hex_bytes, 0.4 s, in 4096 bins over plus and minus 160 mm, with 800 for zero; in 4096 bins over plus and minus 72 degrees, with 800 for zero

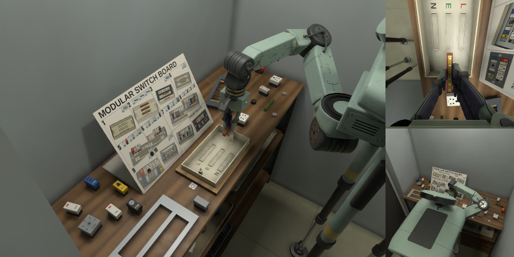R 144 674 730, 1 100 0, -82 1 57, 11. Base. Camera 1566, 1 69 73, 100 -1 0

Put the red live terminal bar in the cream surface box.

BC0953874800800800FEF800800800
